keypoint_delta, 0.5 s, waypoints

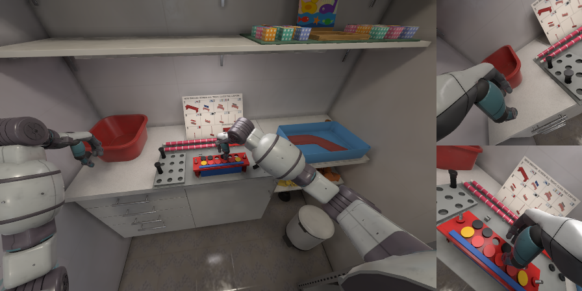R 27 564 562, -2 100 -2, -33 1 94, 40, tips 21 27 153, 30 88 154, 6 88 155. L -535 459 430, 0 100 -1, 13 -1 -99, 43, tips 21 -26 153, 30 -89 155, 6 -90 154. Base. Head -8 42. Camera 1551, 0 67 74, 100 0 0

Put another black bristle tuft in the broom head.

R480475495498500504502500496t500501500i500501500m500500500 L500500501499500504500500495t500500500i500499500m500500500 B499499500 E502500
